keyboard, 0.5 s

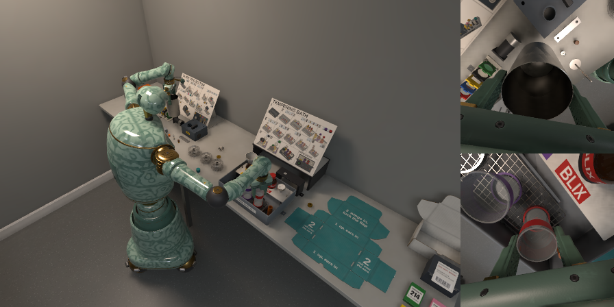R 156 1101 951, 1 100 -2, 96 -1 29, 48. L -387 938 1637, -1 100 0, -15 0 -99, 86. Base. Camera 2008, 0 65 76, 100 0 0

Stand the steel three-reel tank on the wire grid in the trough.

R> z40 L> x7
